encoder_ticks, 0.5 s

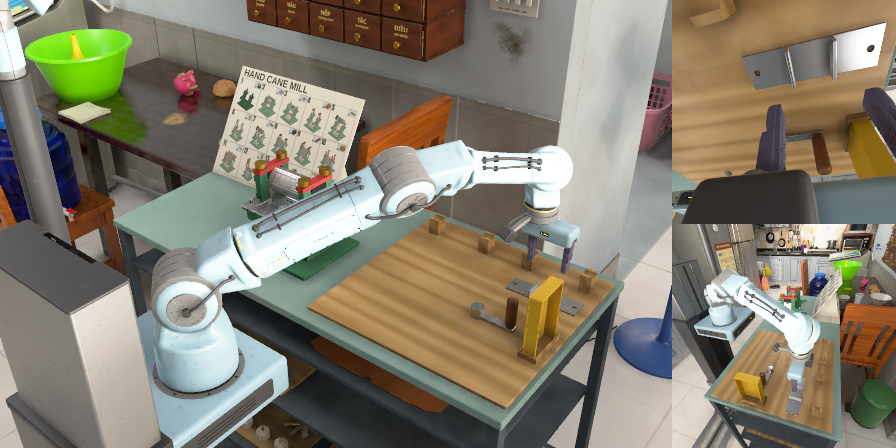R joints 40 63 27 48 -51 88 -45, 655 -352 100, 0 0 -100, -1 -100 0, 61. Torso joints 543. Base. Camera -562 -893 955, 64 57 -52, 65 -76 -3
2505,2762,2355,2595,1473,3047,1537,61,543,0,0,2048

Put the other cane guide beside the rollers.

2508,2792,2358,2602,1475,2999,1563,61,544,0,0,2048
